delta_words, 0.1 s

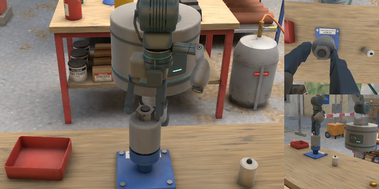R 36 524 764, 1 100 1, 98 -1 -18, 58. Camera 721, 0 53 85, 100 0 0

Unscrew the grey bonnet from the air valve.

R left 5 down 1 near 11 cw 29
